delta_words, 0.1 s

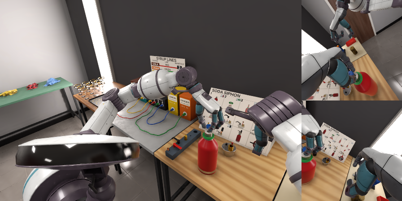R 345 422 445, 6 99 14, 74 -13 65, 33, tips 24 22 137, 24 95 139, 9 54 93. L 215 455 621, 4 100 -1, -72 3 69, 15, tips 22 -38 153, 30 -71 154, 6 -77 154. Base. Camera 1577, -5 43 90, 99 11 0

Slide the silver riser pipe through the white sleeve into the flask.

R right 0 open 1t500500500i500499500m500500500 L down 13 tipaway 0 close 15t500492498i500503499m500504498 B500500500
